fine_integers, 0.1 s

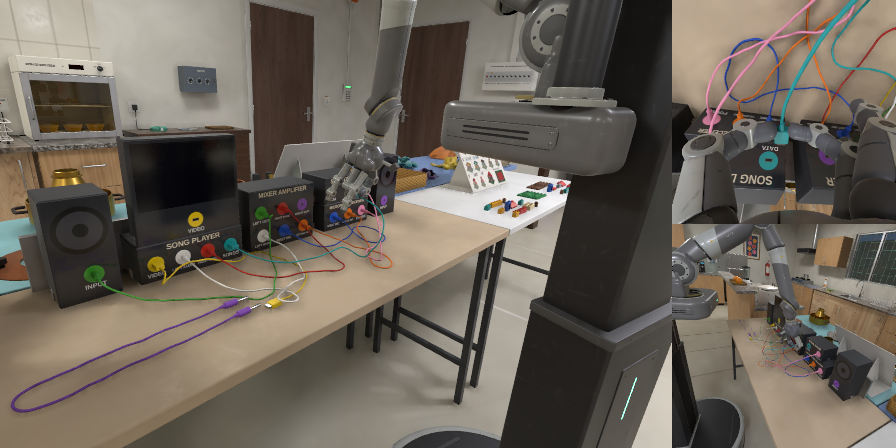R 604 40 144, 25 11 -96, -38 92 1, 13, tips 0 -21 157, 30 95 176, 0 15 160, -30 94 177. Base. Camera -344 649 437, 82 -47 -32, -49 -87 4
60444,4014,14439,-5551,28211,898,1257,0,-2097,15721,3034,9466,17631,0,1490,15988,-3034,9449,17652,0,0,0

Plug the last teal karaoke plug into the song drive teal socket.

62950,3806,13606,-4909,28256,738,0,0,-196,14521,3034,9453,17645,0,-1559,13688,-3034,9426,17661,12,0,-1
